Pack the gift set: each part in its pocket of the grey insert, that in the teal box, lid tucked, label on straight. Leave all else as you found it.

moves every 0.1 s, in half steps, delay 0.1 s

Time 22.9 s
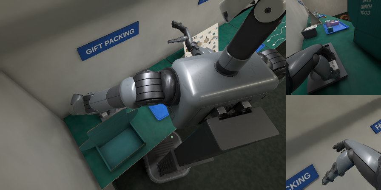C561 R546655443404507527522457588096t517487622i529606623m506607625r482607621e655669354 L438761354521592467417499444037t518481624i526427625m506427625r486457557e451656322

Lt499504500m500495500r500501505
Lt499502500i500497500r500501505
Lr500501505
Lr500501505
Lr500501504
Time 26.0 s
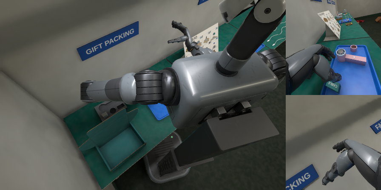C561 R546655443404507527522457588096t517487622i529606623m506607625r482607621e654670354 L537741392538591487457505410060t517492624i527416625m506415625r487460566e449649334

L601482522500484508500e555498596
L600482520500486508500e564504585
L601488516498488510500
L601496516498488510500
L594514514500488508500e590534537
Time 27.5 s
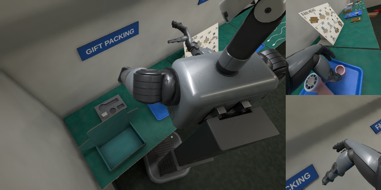C561 R546655443404507527522457588096t517487622i529606623m506607625r482607621e655669354 L584749400530595493477500403060t517492624i527416625m506415625r487460566e486661361

L509548495e529522484
L507544496
L504534499
L503518500
hold
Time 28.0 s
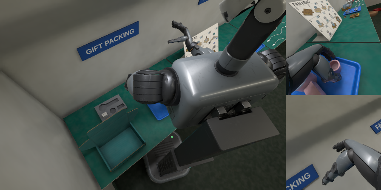C561 R547655443404507527522457588096t517487622i529606623m506607625r482607621e655670354 L586761399530595493477500403060t517492624i527416625m506415625r487460566e494667356

hold
hold
Lt500493500i500504500m500505500
hold
Li500504500m500505500
Lt500496500i500505500m500505500
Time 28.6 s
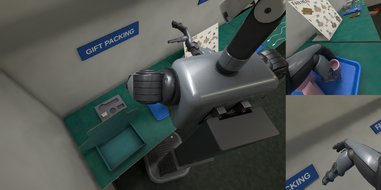C561 R547655443404507527522457588096t517487622i529606623m506607625r482607621e655670354 L586762399530595493477500403052t517487624i527418625m506418625r487460566e494668355

Lt500496500i500505500m500505500
Li500505500m500505500
Lt500496500i499506500m500505500
Lt500496500i499506500m500505500
Lt500501500i499506500m500500499
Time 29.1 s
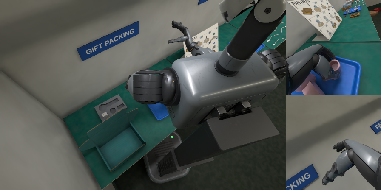C561 R547655443404507527522457588096t517487622i529606623m506607625r482607621e655670354 L586762399530595493477500403041t517482624i526425625m506425625r487460566e494668355

Lt500497499i500502499m500502499
Lt500491499i500504499m500503499r500500498
Lt501486498i500504499m500505499r500500497
Lt501490499i500504499m500504499
Lt501490499i500505499m500505499r500500497
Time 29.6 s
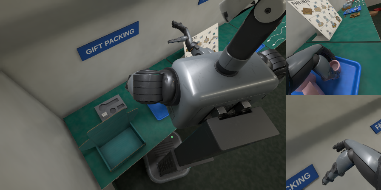C561 R547655443404507527522457588096t517487622i529606623m506607625r482607621e655670354 L586762399530595493477500403038t517482624i526428625m506427624r487460566e494668355

Lr500500497
hold
Lt501490498i500506499r500500497
L500488500m500506499
L500464500t501489498r500499497
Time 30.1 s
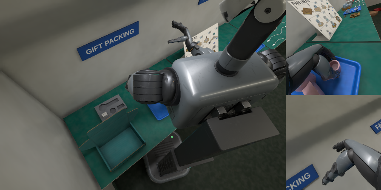C561 R547655443404507527522457588096t517487622i529606623m506607625r482607621e655670354 L586761399530595493477500403037t517481624i526428625m506427624r487460560e494668355

L493440498e465470527
L486422494r500499498e452458533
L465422486499504501500t501488498m500506498r500499498
L439436474500508503500t501486498i499507499m500507498
L418452466500510503500r500499499e411450494
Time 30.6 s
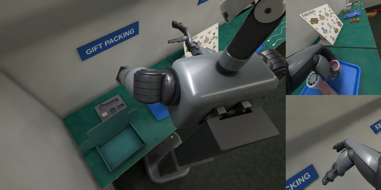C561 R547655443404507527522457588096t517487622i529606623m506607625r482607621e655670354 L581744397529595493475500403037t517481623i526428625m506427625r487458557e483659361

L408464462499512501500e410448484
L406472462500516500500e412446472
L403480461501522499500e414448459
L403488464503526497500e418450445
L403492464503528494500e424456431
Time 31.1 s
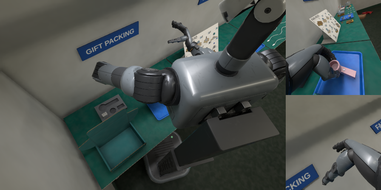C561 R546656443404507527522457588096t517487622i529606623m506607625r482607621e655669354 L555735387527596490461502408037t517481624i526428625m506427625r486457556e459645355

L403494464503532492500e432466413
L404498463505534490500e441482391
L404502466505534493500e458500373
L400506464503536494500e475510371
L400504467503536494500
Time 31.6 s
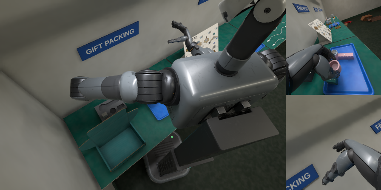C561 R546655443404507527522457588096t517487622i529606623m506607625r482607621e655669354 L529734377529595486435509425037t517481624i526428625m506427625r486457556e442638329

L398504471504534496500
L399504475503532500500
L401506477501532501500
L400506480501532504500
L400506483500530508500
